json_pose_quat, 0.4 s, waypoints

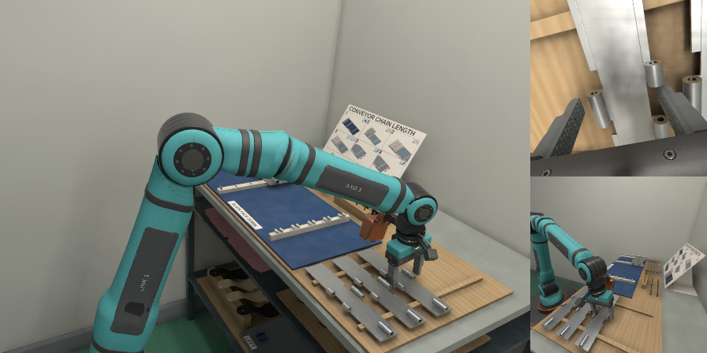R 794 97 33, 13 6 -99, -91 -38 -14, 78. Camera 266 -774 705, 14 90 -40, 99 -13 7
{"arm": {"position": [0.794, 0.097, 0.033], "rotation": [0.061, -0.831, 0.551, -0.039], "gripper": 0.078}}

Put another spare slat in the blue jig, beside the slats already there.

{"arm": {"gripper": 0.049}}
